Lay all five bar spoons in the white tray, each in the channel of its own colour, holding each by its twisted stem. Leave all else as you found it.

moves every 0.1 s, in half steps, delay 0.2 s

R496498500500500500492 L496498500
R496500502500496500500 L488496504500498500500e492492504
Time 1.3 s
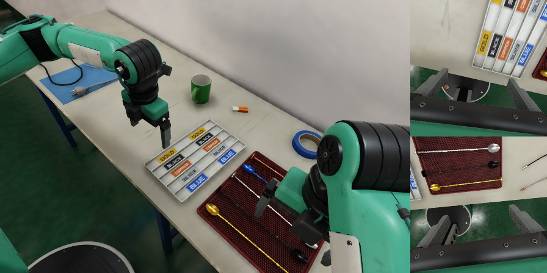C549 R543597281500600500579500438110e533582198 L471617352500600499579499438110e394580402

R494504504500488500491 L474494513502494500500e476470511
R492510506500478500500 L455492523502488500500e455466521
R492514510500470500491 L437488532500484500500
R492516512500464500500 L423486540500480500500
R490518514500462500492 L417486546500478500500
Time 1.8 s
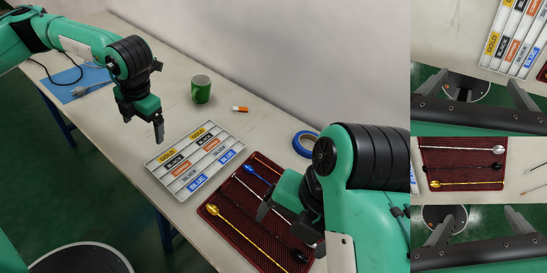C549 R543599283500600500587500451084e533582199 L462616356500600500583500445110e385575406

R490520514500462500500 L411486546500478500500
R490520512500462498491 L411486546498478502500
R492520512500462498500 L413484546500476502500
R492518512500462500492 L417484544500478500500
R492518512500462500500 L425488538500480500500
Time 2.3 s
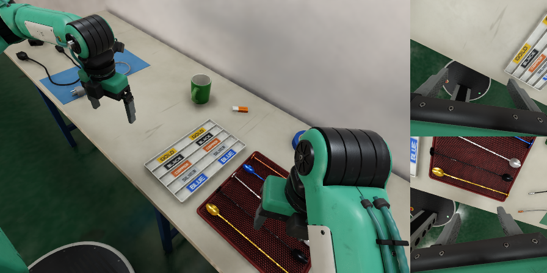C549 R541605287500600500599500484067e534583200 L439612368500600500593500463110e361575414

R490520514500462500491 L435490534500484502500e430496506
R492520514500462500500 L451490525500488502500
R492520512500460500492 L464492519500490500500
R492518512500462500500 L478496511
R490518512500462500492 L490498502500498500500
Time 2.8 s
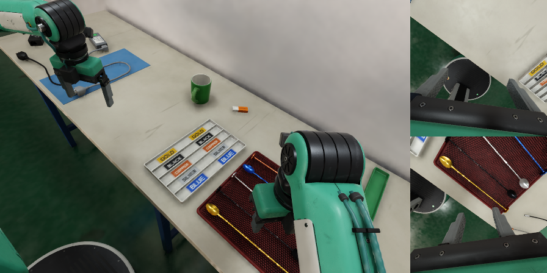C549 R539611290500600500598500521042e535585202 L424610377500600500597500477110e343575415

R490520512500462500500 L496498500
R492520512500462500500e502496510
R492518514502462500500e504500510
R492518514502462500500e504504512
R492518512500464500500e504504512
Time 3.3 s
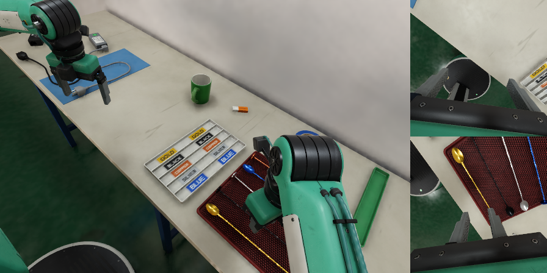C549 R538616293500600500586500551034e535585204 L423610377500600500597500478110e342575415

R492516510500468500500
R492512508500474500500
R494508506500482500500
R496502504500490498500
hold
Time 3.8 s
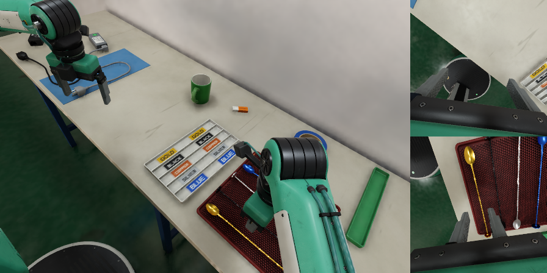C549 R537621296500600500568500573034e536586206 L423610377500600500597500478110e342575415

hold
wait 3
R496496498 L496498498
hold
L496498500
hold
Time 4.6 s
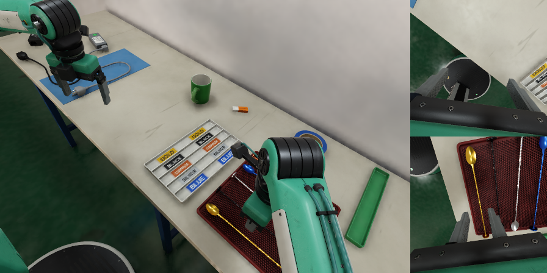C549 R536621297500600500566500575034e536586206 L423610377500600500597500478110e342575415

hold
R498512498502500502500
R500528496
R504550492
R506566492
R504576492
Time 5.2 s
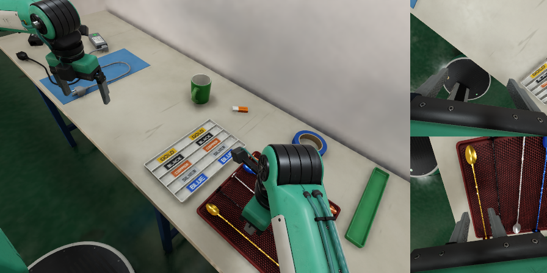C549 R537627296499600501566500575034e536588204 L423610377500600500597500478110e341575415

R502574494
R502564496
R500552498
R498536500
R498524500
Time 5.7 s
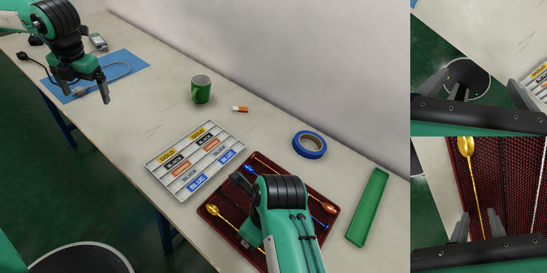C549 R538644295499600500566500575034e535591202 L423610377500600500597500478110e341575415

R498510500
hold
hold
R496498498500500500466
hold
R498498500
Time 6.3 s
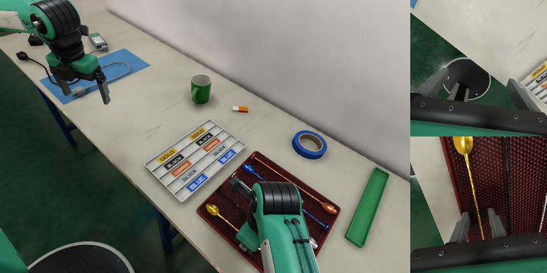C549 R538649295500600500566500575034e534592202 L423610377500600500597500478110e341575415

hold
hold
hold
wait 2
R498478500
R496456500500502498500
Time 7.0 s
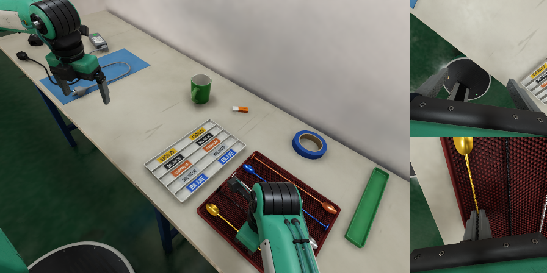C549 R538649295499600500566500575002e534592202 L423610377500600500597500478110e341575415

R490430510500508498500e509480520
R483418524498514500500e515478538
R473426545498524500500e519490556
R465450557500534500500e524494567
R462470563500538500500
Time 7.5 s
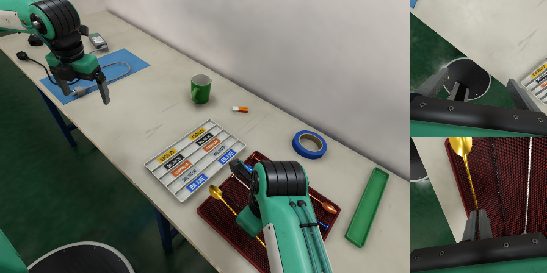C549 R536634299500600500572500570004e536589205 L423610377500600500597500478110e341575415

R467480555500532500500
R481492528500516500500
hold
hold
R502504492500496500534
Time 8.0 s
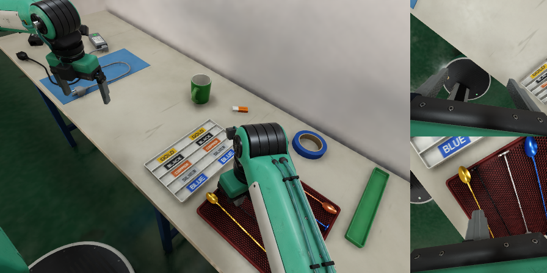C549 R529629311500600500587500550000e540588220 L423610377500600500597500478110e341575415

R508512486500490500500
R515524474500482500500
R523536463500476500500
R525548459500476500500
R521556465500478500500
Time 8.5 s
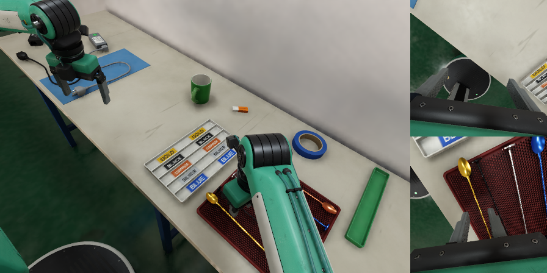C549 R533634306500600500580500560034e538590214 L423610377500600500597500478110e341575415

R511556478500486500500
R504548492500494500500
R500536498
R498522500
R498510498
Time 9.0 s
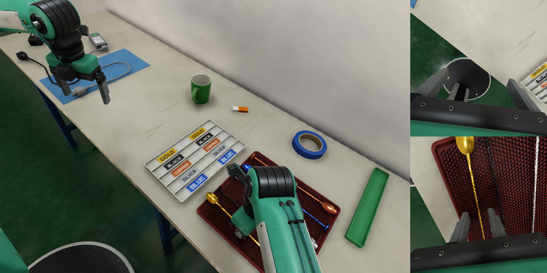C549 R536647301500600500573501569034e537592208 L423610377500600500597500478110e341575415

hold
hold
R496498500502500500466
hold
hold
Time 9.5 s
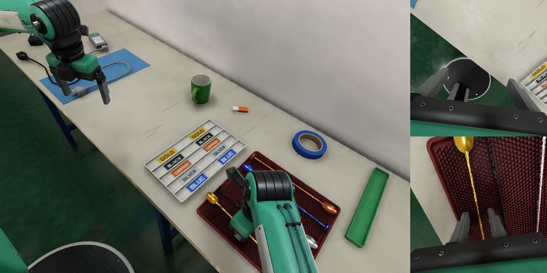C549 R536649301500600500573500569034e537593208 L423610377500600500597500478110e341575415

hold
hold
hold
R498480500498500498500
R498460502
R492436510500506498500
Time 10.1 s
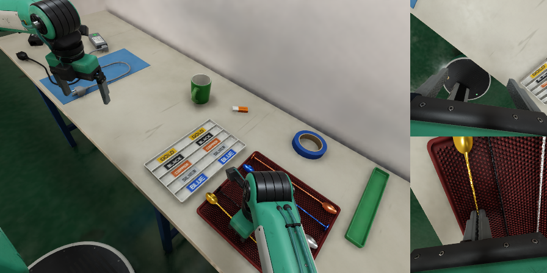C549 R536649301500600500573500569002e537593207 L423610377500600500597500478110e341575415

R485420520500512500500e511478530
R475426537498522500500
R467446553498530500500
R464466561500536500500
R461478559500536498500
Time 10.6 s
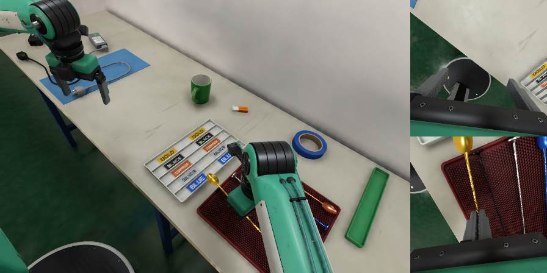C549 R531631308500600499583500556002e539589217 L423610377500600500597500478110e341575415

R461488559500536498500
R461494559502536500500
R463498559502536500500
R463500559500536500500
R461502559500536500500e502496572
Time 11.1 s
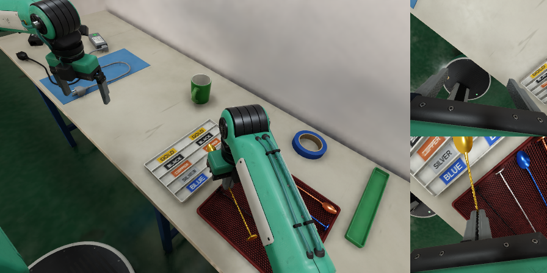C549 R522628325500600500597500526002e542588236 L423610377500600500597500478110e341575415

R461502559500536500500e500496568
R463500559502536498500e494498572
R463500559502536498500e492500570
R463502559502536500500e490500568
R461502559500536500500
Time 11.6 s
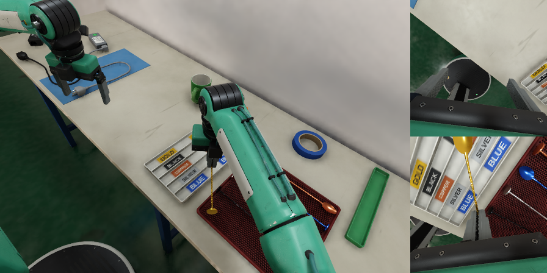C549 R513629339501600499600499495002e541588251 L423610377500600500597500478110e341575415

R461502559500536500500
R463502559502534500500
R463506557502534500500
R463508557500536500500
R463510557500536498500
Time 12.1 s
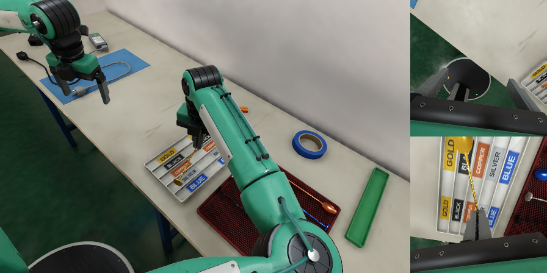C549 R502631357500600499591500459002e536588272 L423610377500600500597500478110e341575415

R465514557502534498500
R469520547502528500500e477506549
R475524539502524500500e479504543
R485526524502516500500e485512526 Le504508500
R490524510500508500500
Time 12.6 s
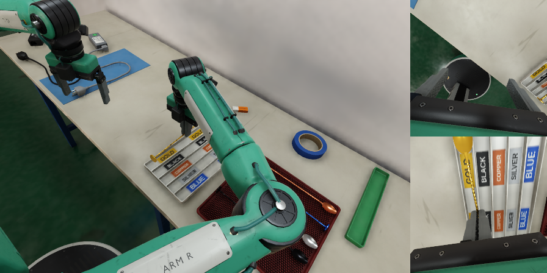C549 R494636372500600499575499434002e530589287 L423610377500600500597500478110e341575415

R496512502
hold
R500498498502500500500
hold
hold
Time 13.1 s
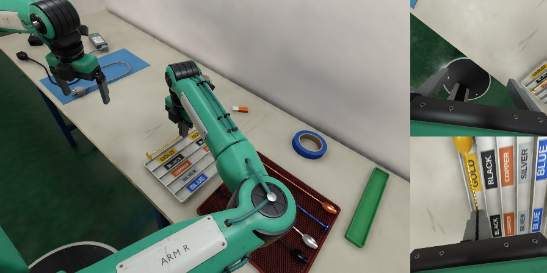C549 R493640373500600499573499432002e529591288 L423610377500600500597500478110e342575415

R500508498
R500522496500502502500
R500532496
R500534496502502500500
R498530498
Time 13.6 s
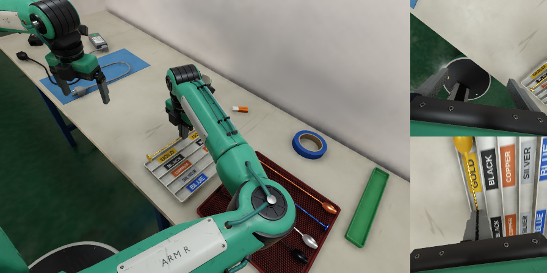C549 R493643373500600500572500431002e529593288 L423610377500600500597500478110e342575415

R498526498
R500518498
R500514498500500500510
R500506498500500500506
R498500498
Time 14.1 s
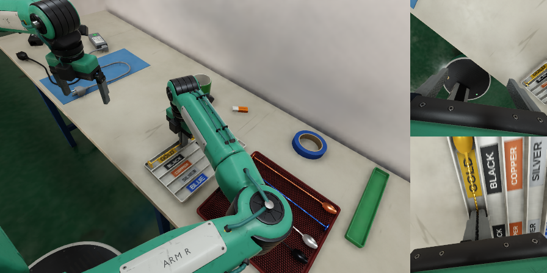C549 R493651373500600500572500431009e529598287 L423610377500600500597500478110e342575415

hold
hold
R498498498500500500497
hold
R500498498
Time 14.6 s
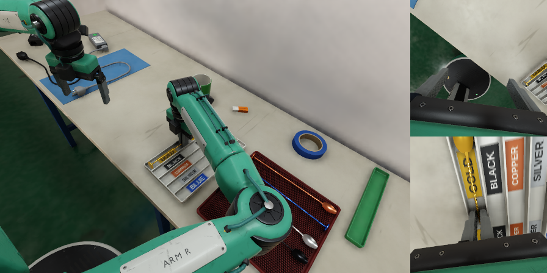C549 R493651373500600500572500431006e529598287 L423610377500600500597500478110e342575415

hold
hold
hold
hold
R502498498
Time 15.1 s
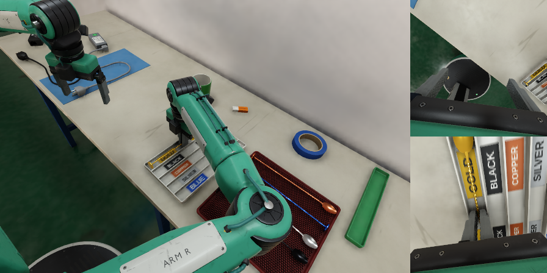C549 R493651373500600500572500431006e529598287 L423610377500600500597500478110e342575415

hold
hold
hold
R498480496
R500458496
R506430490500494500500e504462498
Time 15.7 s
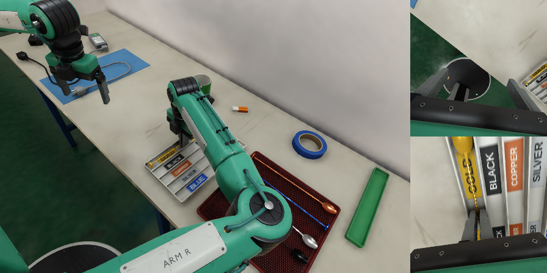C549 R493650373500600500572500431006e529597287 L423610377500600500597500478110e342575415

R512414482498488500528e508454490
R523414467500478500500e515456476
R533430453500468500500
R541450445500462500500
R539470447498462500500
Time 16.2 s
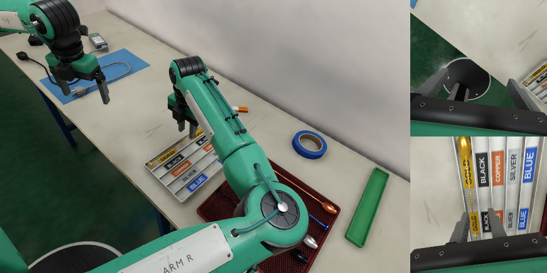C549 R497632368500600500580500440034e531588284 L423610377500600500597500478110e342575415

R539480447498462500500
R539488447500462500500
R539492445500462500500
R539496447500464500500
R539498447500464500500
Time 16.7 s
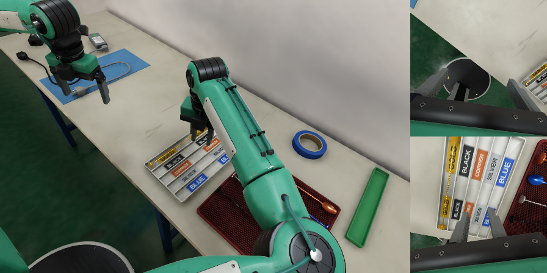C549 R509625352500600500597500475034e538586266 L423610377500600500597500478110e341575415

R539500447498462500500
R539498447498462500500e509498446
R537498447500462500500e507496446
R537498447500462500500
R539498447500462500500
